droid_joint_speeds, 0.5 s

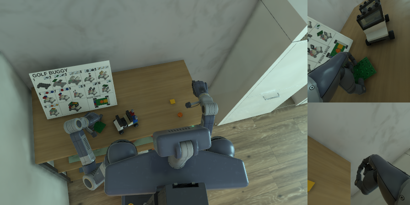R joints 15 24 -10 125 9 -82 -3, 521 -207 151, 50 0 -87, 86 9 50, 0, tips 17 40 105, 20 51 107, 7 44 67, -10 42 60, -22 40 55. L joints 97 34 -57 108 66 -100 -47, 355 380 5, 0 0 -100, -82 57 0, 29, tips 16 -18 107, 16 -79 108, 6 -44 66, -10 -41 58, -21 -40 53. Torso joints 430. Base. Camera -162 173 1268, 46 -11 -88, -6 -99 9

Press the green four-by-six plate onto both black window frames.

[0.00, 0.00, 0.00, 0.00, 0.00, 0.00, 0.00, 1.00, 0.000, 0.000, 0.000, 0.000, 0.000, 0.000, 0.000, 0.000, 0.000, 0.000, 0.000, 0.000, 0.000, 0.000, 0.000, -0.14, 0.27, 0.17, 0.15, 0.21, -0.09, 0.43, 0.86, 0.000, 0.000, 0.000, 0.000, 0.000, 0.000, 0.000, -0.002, -0.004, -0.002, -0.002, -0.001, -0.002, -0.004, -0.004, -0.001, 0.000, 0.000, 0.000]
